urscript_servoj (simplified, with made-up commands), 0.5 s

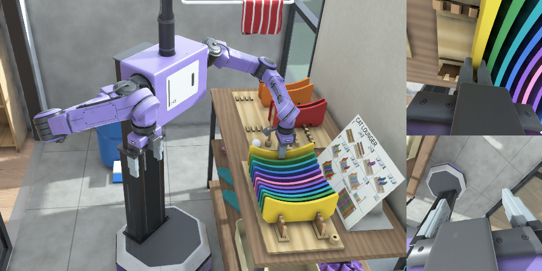R joints 79 101 129 122 -12 -148 85, 329 -429 419, 0 0 -100, 0 -100 0, 94. L joints 56 52 110 103 -78 -106 124, 487 228 127, 0 1 -100, 68 -74 -1, 11. Torso joints 831. Base. Camera 1027 -1140 1244, -46 67 -59, 81 59 4
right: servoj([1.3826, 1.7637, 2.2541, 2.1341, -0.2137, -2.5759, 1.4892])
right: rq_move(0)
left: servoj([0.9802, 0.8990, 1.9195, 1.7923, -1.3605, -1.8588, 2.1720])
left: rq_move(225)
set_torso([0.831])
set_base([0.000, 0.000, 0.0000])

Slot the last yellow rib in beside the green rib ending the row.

right: servoj([1.3793, 1.7600, 2.2590, 2.1322, -0.2092, -2.5813, 1.4957])
left: servoj([0.9493, 0.8862, 1.9212, 1.7668, -1.3999, -1.8295, 2.1462])
left: rq_move(237)
set_base([0.000, 0.000, 0.0001])
